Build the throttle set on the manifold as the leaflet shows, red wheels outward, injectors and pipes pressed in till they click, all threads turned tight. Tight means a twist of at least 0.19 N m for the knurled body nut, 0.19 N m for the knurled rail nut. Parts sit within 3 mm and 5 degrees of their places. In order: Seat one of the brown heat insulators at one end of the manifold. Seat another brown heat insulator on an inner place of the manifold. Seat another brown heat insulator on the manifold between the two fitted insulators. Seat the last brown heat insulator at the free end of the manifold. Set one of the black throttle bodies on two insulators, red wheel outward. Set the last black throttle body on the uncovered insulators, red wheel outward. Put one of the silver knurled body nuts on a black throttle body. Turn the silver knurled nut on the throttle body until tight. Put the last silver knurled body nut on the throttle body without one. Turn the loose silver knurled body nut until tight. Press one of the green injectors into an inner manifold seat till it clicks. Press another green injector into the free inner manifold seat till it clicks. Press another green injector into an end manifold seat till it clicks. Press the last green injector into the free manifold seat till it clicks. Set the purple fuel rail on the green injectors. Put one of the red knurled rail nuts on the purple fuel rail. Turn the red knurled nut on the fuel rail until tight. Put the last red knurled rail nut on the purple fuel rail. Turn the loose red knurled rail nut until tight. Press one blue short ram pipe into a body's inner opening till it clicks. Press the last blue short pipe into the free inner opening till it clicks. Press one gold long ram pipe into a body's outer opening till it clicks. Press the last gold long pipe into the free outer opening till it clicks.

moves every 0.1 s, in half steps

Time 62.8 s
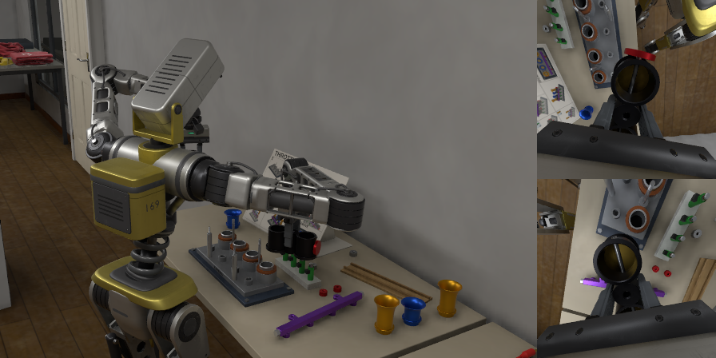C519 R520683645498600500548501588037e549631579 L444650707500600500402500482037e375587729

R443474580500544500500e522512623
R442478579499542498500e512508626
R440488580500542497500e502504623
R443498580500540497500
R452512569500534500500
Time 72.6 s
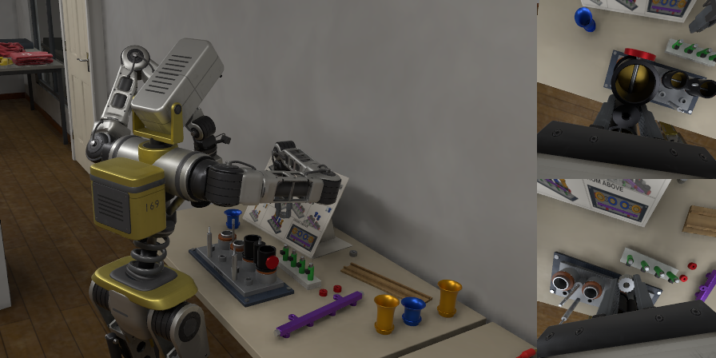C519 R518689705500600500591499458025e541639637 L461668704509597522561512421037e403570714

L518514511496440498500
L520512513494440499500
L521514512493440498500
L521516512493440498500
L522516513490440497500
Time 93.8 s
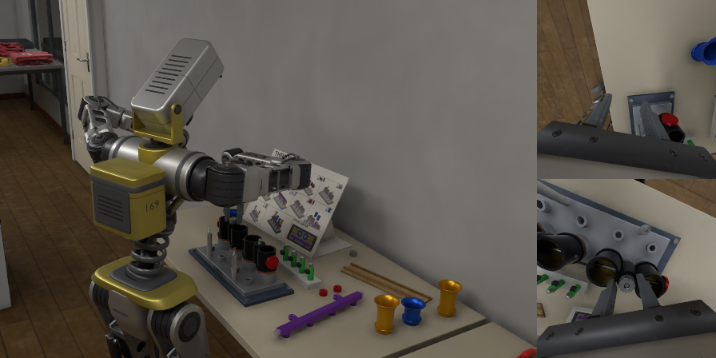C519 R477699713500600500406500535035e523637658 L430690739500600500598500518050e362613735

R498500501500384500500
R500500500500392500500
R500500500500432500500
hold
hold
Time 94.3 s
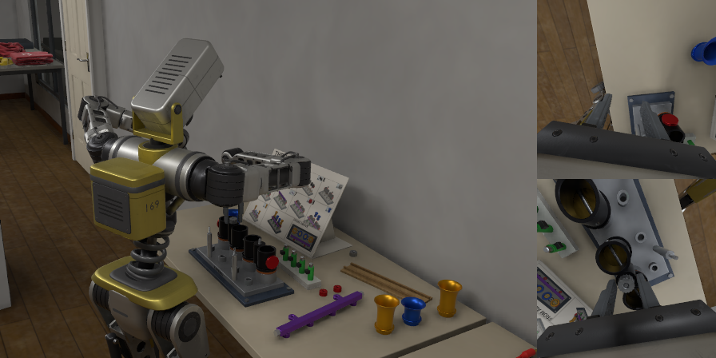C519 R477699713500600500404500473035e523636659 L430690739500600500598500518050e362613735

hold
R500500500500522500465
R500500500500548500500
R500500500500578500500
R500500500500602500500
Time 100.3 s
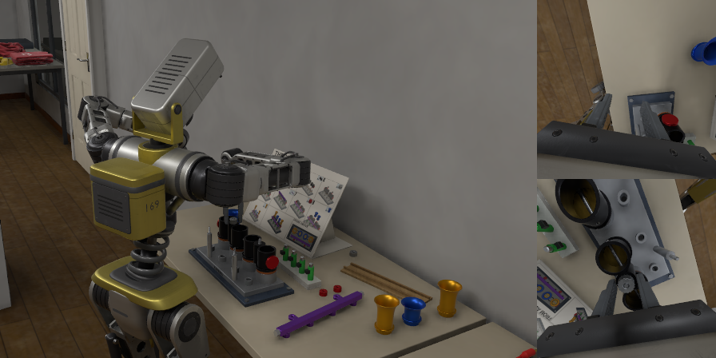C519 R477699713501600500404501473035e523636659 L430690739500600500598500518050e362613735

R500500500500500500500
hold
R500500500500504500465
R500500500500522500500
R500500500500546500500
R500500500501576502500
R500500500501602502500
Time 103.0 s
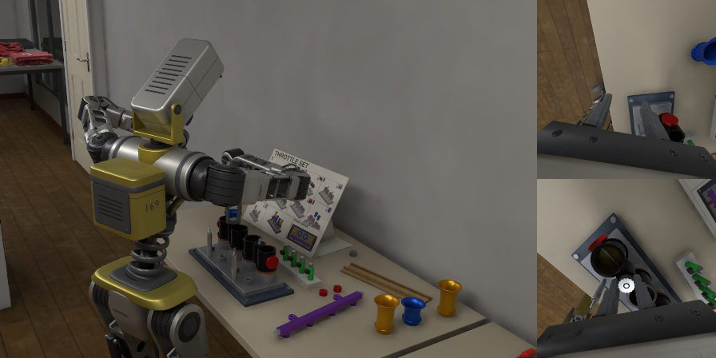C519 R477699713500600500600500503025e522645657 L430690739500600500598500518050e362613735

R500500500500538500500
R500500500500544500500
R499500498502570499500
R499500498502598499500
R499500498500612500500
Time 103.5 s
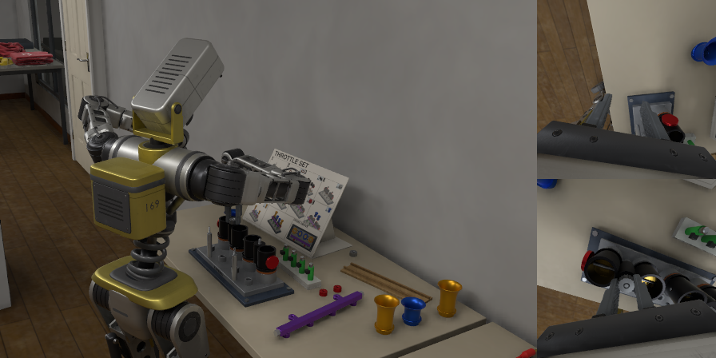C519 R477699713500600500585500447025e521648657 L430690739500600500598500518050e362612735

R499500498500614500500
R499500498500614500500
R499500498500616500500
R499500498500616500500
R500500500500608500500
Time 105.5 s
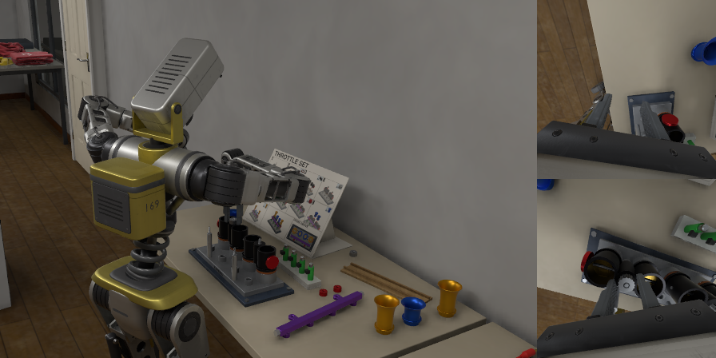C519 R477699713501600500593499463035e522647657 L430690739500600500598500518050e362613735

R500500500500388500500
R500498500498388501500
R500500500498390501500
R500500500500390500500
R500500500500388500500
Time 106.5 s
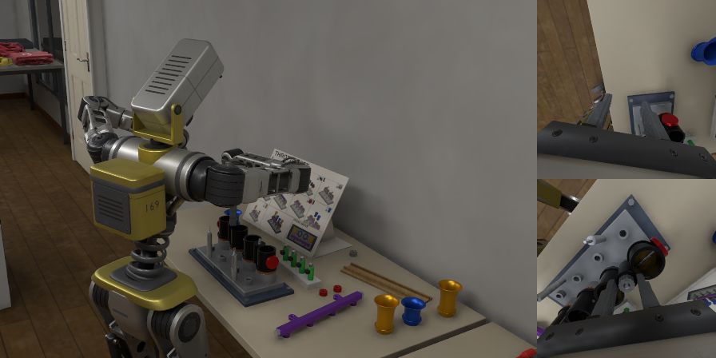C519 R477699713500600500488500599035e523640658 L430690739500600500598500518050e362613735

R500500500500388500500
R500500500500388500500
R500500500498388501500
R500500500498390501500
R500500500500390500500
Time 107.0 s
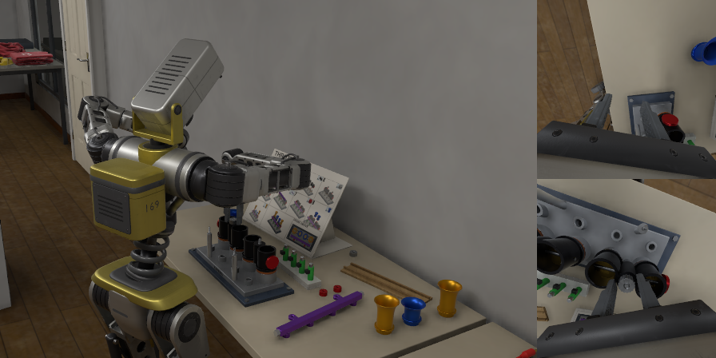C519 R477699713500600500408500540035e523637659 L430690739500600500598500518050e362613735

R500500500500396500500
R500500500500434500500
R500500500500476500500
hold
hold
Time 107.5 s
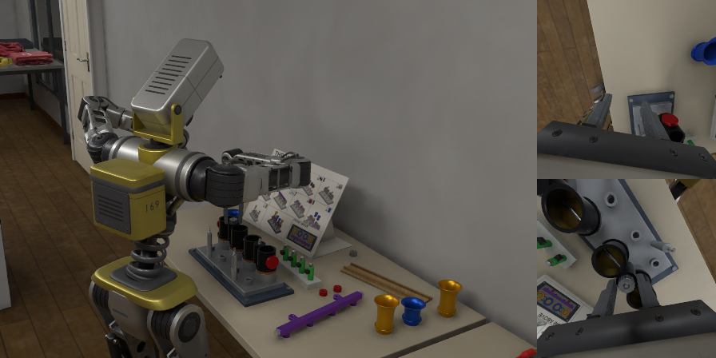C519 R477699713500600500400500491035e523636659 L430690739500600500598500518050e362613735

R500500500500522500465
R500500500500548500500
R500500500500580500500
R500500500500604500500
R500500500500616500500
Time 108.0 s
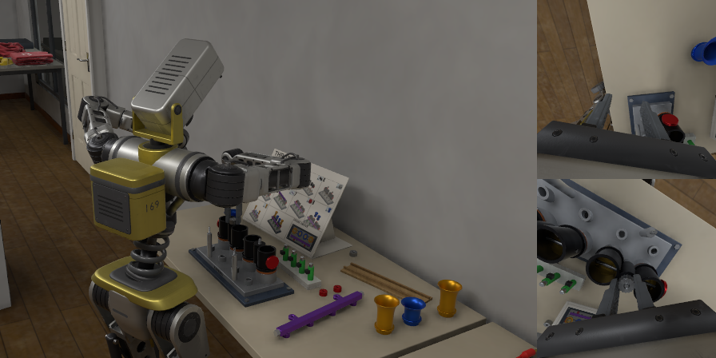C519 R477699713500600500410500544025e523637659 L430690739500600500598500518050e362613735

R500500500500618500500e497514500
R500500500500618500500
R500500500502618499500
R500500500502618499500
R500500500500618500500
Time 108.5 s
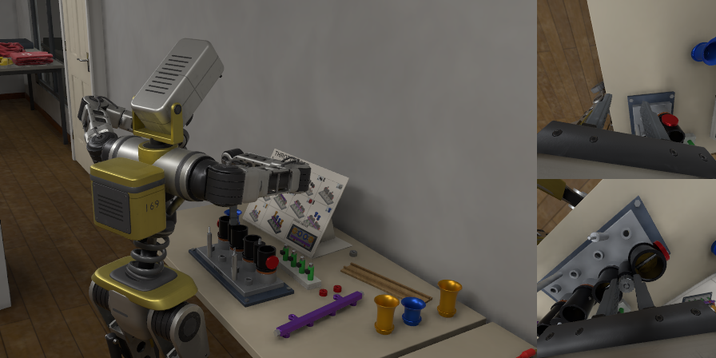C519 R477699713500600500498500600025e523640658 L430690739500600500598500518050e362613735

R500500500500618500500
R500500500502616499500
R502500499502616499500
R502500499502618499500
R502500499502618499500e496520498
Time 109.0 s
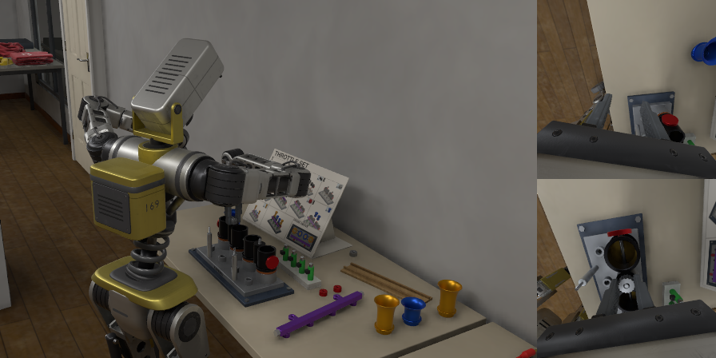C519 R477699713500600500588500548025e523643658 L430690739500600500598500518050e362613735

R499500498502614499500
R499500498500596500500
R499500498499576498500
R499500498499566498500
R499500498500564500500
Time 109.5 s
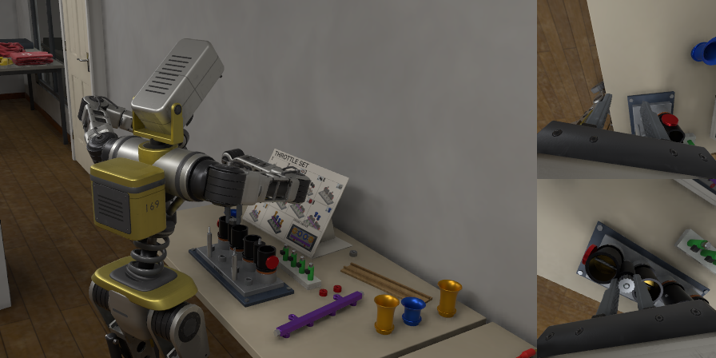C519 R477699713500600500594500466025e522647657 L430690739500600500598500518050e362613735

R499500498500564500500
R499500498499564498500
R499500498500564500500
R500500500500496500500
hold
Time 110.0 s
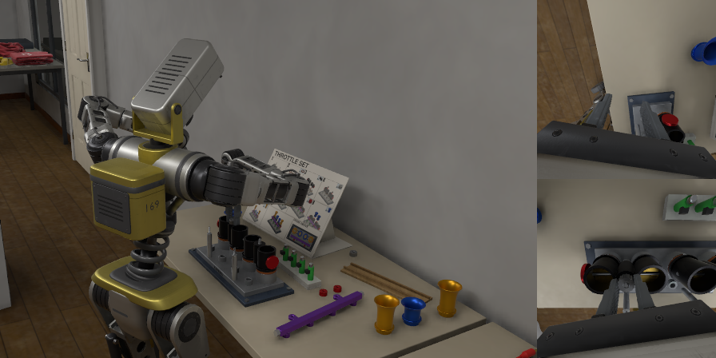C519 R477699713500600500573500432026e521649657 L430690739500600500598500518050e362613735

hold
hold
hold
R500500500500506500500
R500500500500516500500
R500500500500532500500
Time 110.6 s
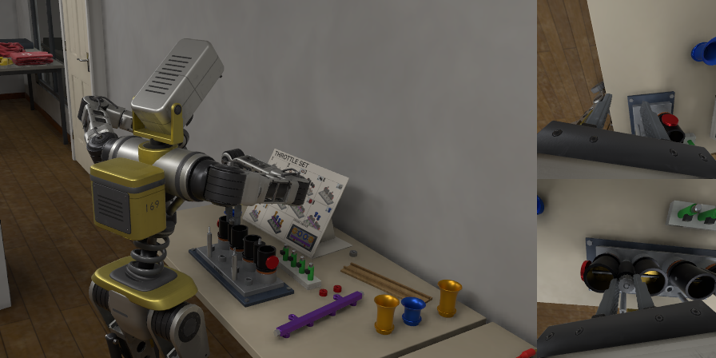C519 R477699713500600500573500432026e521648657 L430690739500600500598500518050e362613735

R500500500500540500500
R500500500500528500500
R500500500500512500500
hold
hold
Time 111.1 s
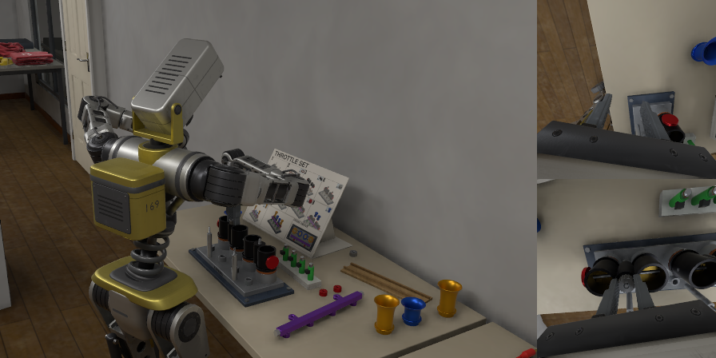C519 R477699713500600500562500421026e521649657 L430690739500600500598500518050e362613735

R500500500500522500500
R500500500500544500500
R500500500500556500500
R500500500500560500500
R500500500500560500500
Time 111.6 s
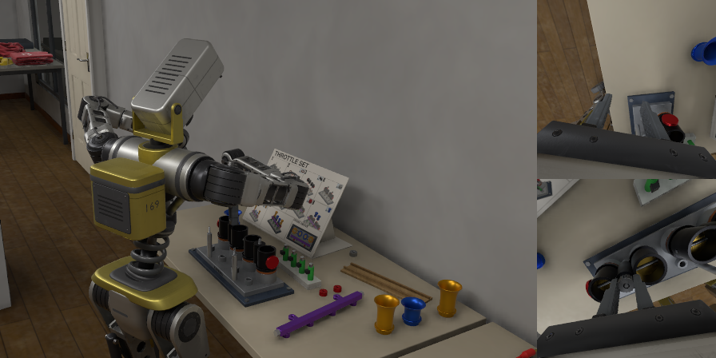C519 R477699713500600500525500403024e521651656 L430690739500600500598500518050e362613735

R500500500500562500500
R501500502500564500500
R500500500500482500500
hold
hold
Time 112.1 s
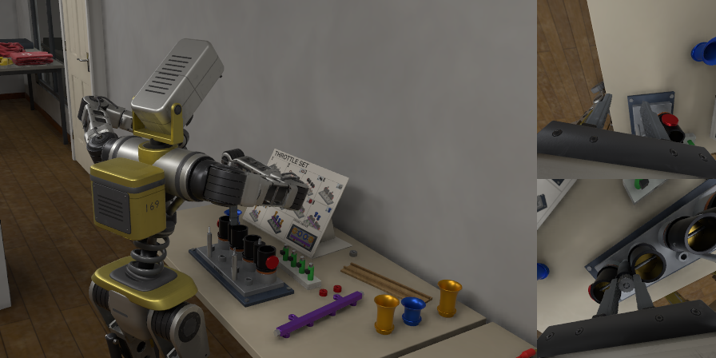C519 R477699713500600500517500401024e520651656 L430690739500600500598500518050e362613735

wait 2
R500500500500508500500
R500500500500518500500
R500500500500534500500
R500500500500542500500
R500500500500530500500
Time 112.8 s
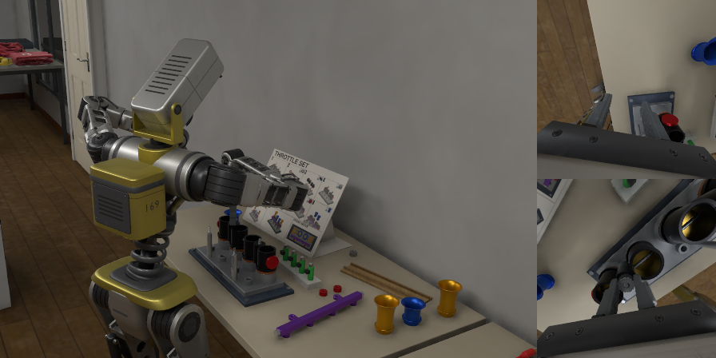C519 R477699713500600500499500400026e520652656 L430690739500600500598500518050e362613735

R500500500500514500500
hold
hold
R500500500500504500514
hold
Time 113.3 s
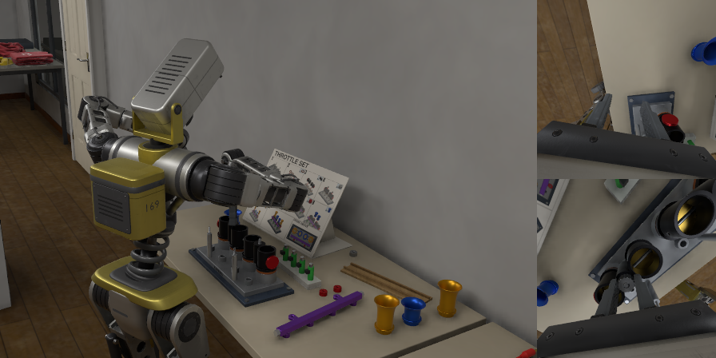C519 R477699713500600500494500400039e520652656 L430690739500600500598500518050e362613735

hold
hold
R500490500
R500470500
R523462500502494496500
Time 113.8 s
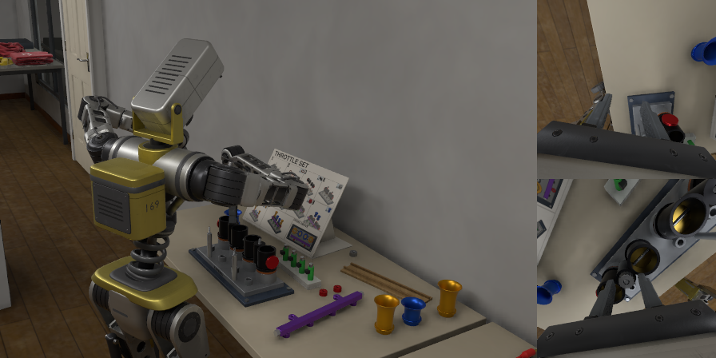C519 R477695713500600500493500400040e520651656 L430690739500600500598500518050e362613735

R564472499507482490500
R596490498511476484500
R608508494511476484500
R607520490511476484500
R606524488511474484500
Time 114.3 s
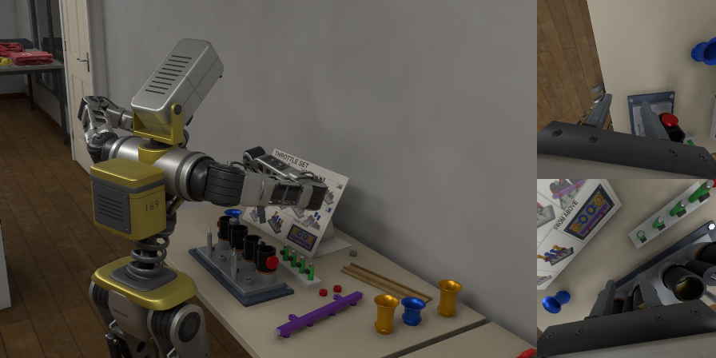C519 R503696712513599511516509402040e533647646 L430690739500600500598500518050e362613735

R605526486511472484500
R604528485510472483500
R602530486508472484500
R602532489508472484500
R603532490510472483500
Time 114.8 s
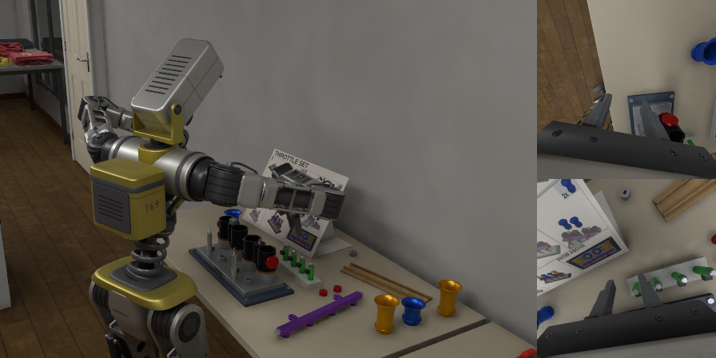C519 R531704708523594525543513410040e543647629 L430690739500600500598500518050e362613735

R601532492510470483500
R601534494510470483500
R602534499511470482500
R601534504511470482500
R601534512511470482500
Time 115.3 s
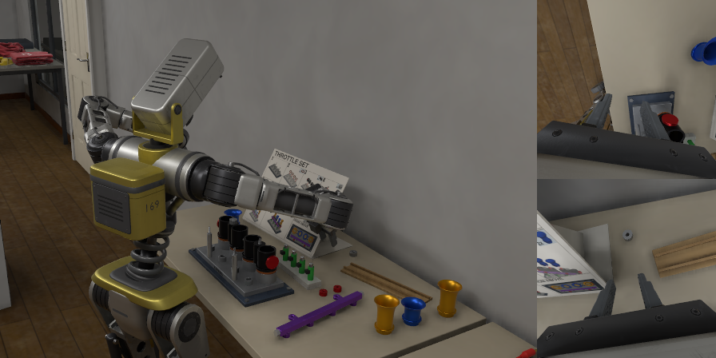C519 R559713708528587541568512427040e547648616 L430690739500600500598500518050e362613735

R598532524510472480500
R593530538509474478500
R578526551509478478500e484510549
R557520560506486481500
R535514556505492486500
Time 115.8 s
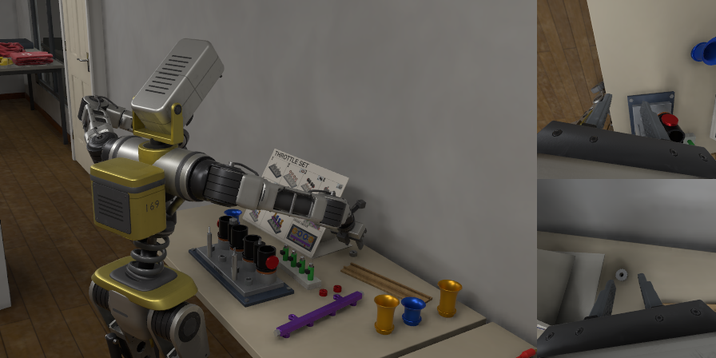C519 R580720720535578552582502443040e544651624 L430690739500600500598500518050e362613735

R514516542501496492500
R505514524501498494500
R500506510
hold
hold
hold
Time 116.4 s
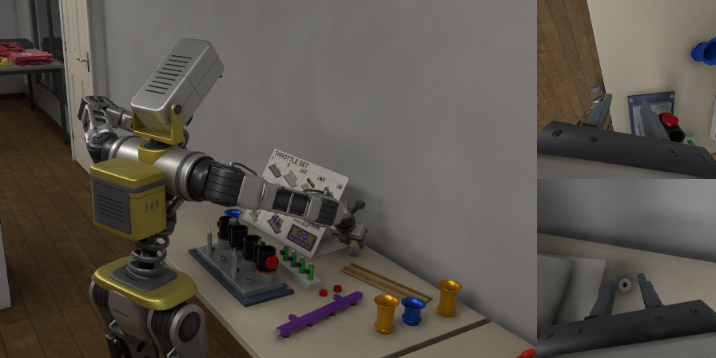C519 R581722724536577553583500444040e540653631 L430690739500600500598500518050e362613735

hold
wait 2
R497502512501498502508
R494506522501496502500
R495514516
R498522504
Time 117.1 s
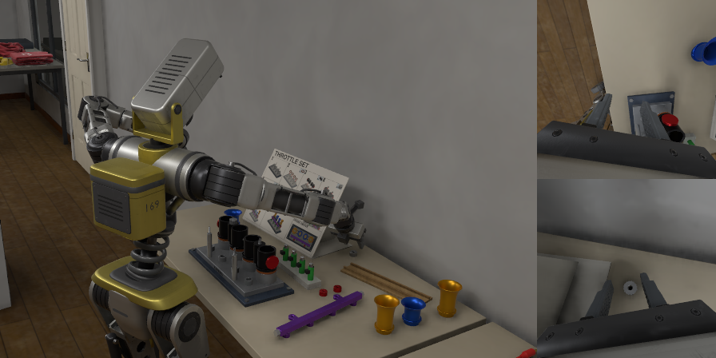C519 R580724727535577554584501445048e538654635 L430690739500600500598500518050e362613735

R502528499
R500532500
R500526500
R500514500
R500506500
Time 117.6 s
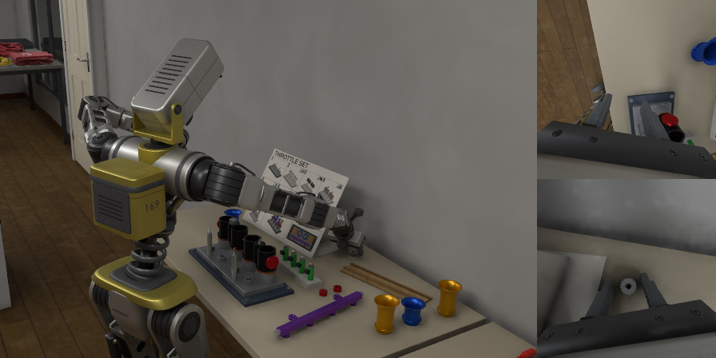C519 R580730727535576554584500445048e534658637 L430690739500600500598500518050e362613735

hold
hold
hold
R500500500498498501460
R500500500500498500460
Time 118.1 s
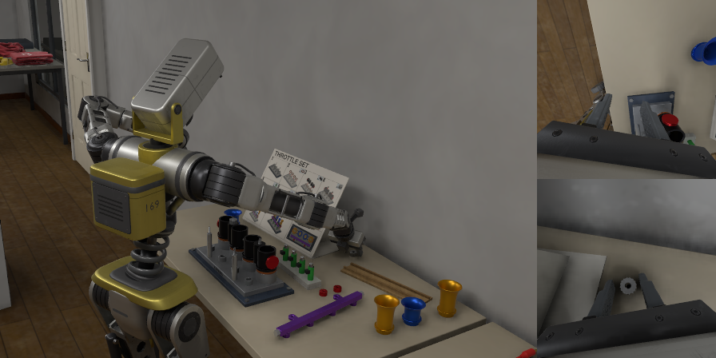C519 R580731727534577554584501446028e534658638 L430690739500600500598500518050e362613735

R500498500500500500460
R500500500500500500490
R500490500500498500490 L500492500
R498472497500496500490 L500478500
R488452484500490500500 L500460500
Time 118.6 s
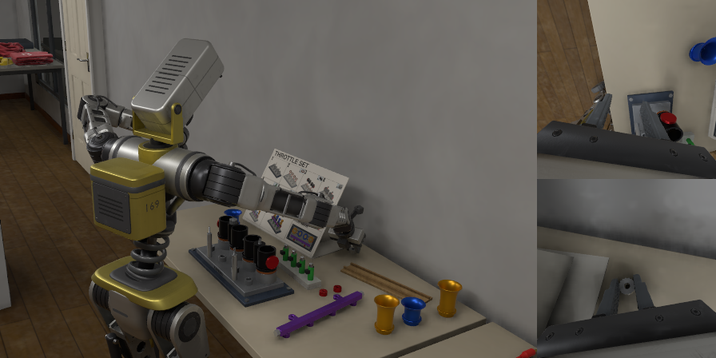C519 R580727726533577555585500448025e536657636 L430687739500600500598500518050e361612735

R466440465500480503500 L500440500
R450434453500474503500 L500434500
R438432451502470503500 L500438500
R430434457502468503500 L500456500
R422438463503468500500 L501480502
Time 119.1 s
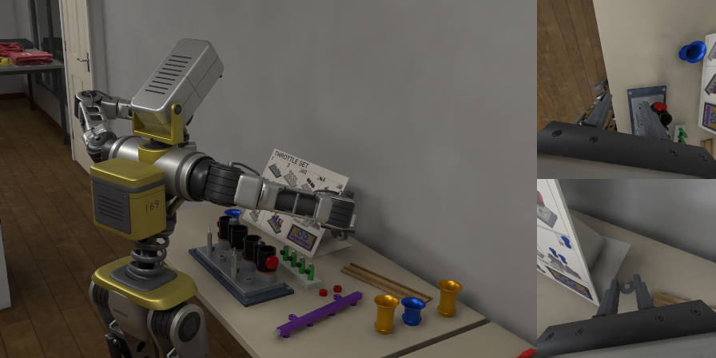C519 R565709715517576562596502471025e548647614 L430673739500600501598500518050e359608733

R417440472504470499500
R412442479504472499500e512470459 L500502500
R409444486503472500500
R406450491502474499500
R404454495500476500500
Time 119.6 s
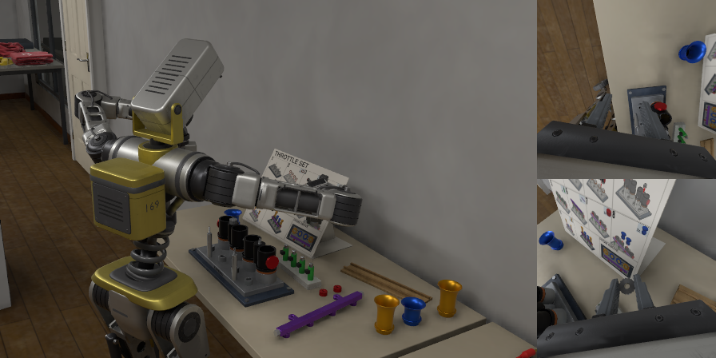C519 R540694710502574567600501496025e551641603 L430673739500600500598500518050e359608733

R405456496499478498500
R409460498497482500500
R419472498496484498500
R434484499496488498500
R454498499497492500500
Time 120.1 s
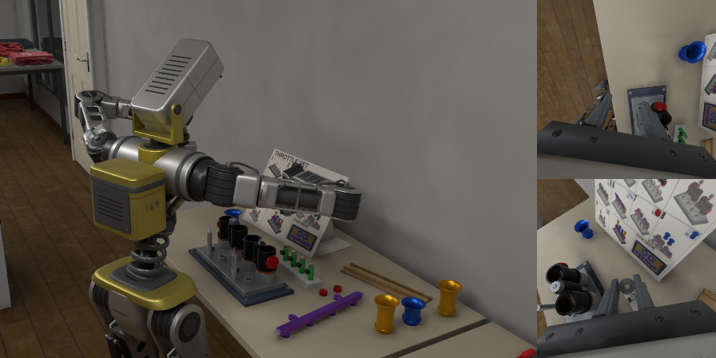C519 R519687710494576564600500510025e551639607 L430673739500600500598500518050e359608733

R474504499498494501500
hold
R497502500
hold
hold
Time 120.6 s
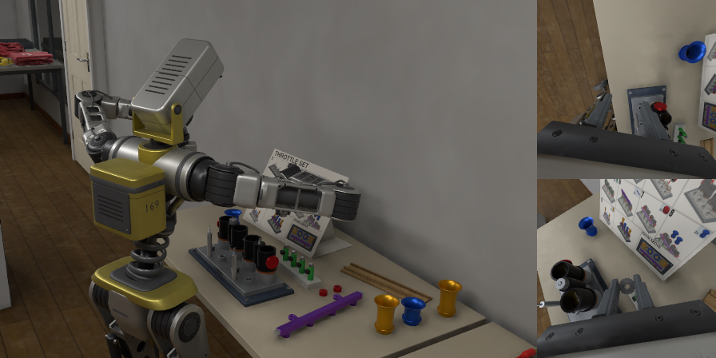C519 R517688709492577564599501512025e551639608 L430673739500600500598500518050e359608733

B499500497
B497500485
B493500469
R503498498 L502500499 B490500453
L503498497 B487501441
